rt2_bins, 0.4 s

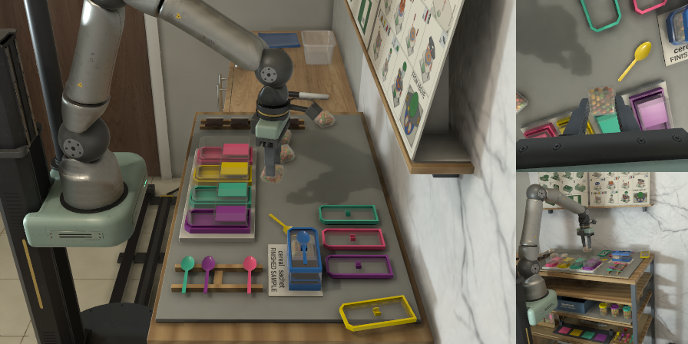R 479 -121 116, 0 0 -100, -26 -97 0, 37. Base. Camera 458 -1236 799, -1 85 -53, 100 1 0

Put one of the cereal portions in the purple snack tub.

0 65 93 128 128 127 156 174 128 128 128
